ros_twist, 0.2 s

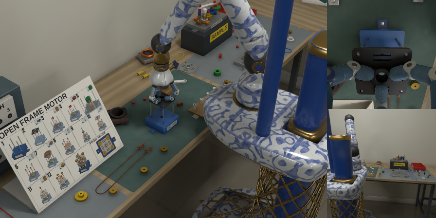R 368 171 123, 0 0 -100, -87 50 0, 21, tips 0 -20 132, 18 11 132, -13 7 131. Base. Camera -576 1361 1257, 49 -62 -61, -79 -62 0

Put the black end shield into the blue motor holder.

twist: {linear: {x: 0.000, y: 0.001, z: -0.097}, angular: {x: 0.00, y: 0.00, z: -0.04}}
gripper: {position: 0.006}
thumb: {thumb_x: 0.000, thumb_y: 0.000, thumb_z: 0.000}
index: {index_x: 0.000, index_y: 0.000, index_z: 0.000}
middle: {middle_x: 0.000, middle_y: 0.000, middle_z: 0.000}
cmd_vel: {linear: {x: 0.000, y: 0.000}, angular: {z: 0.00}}
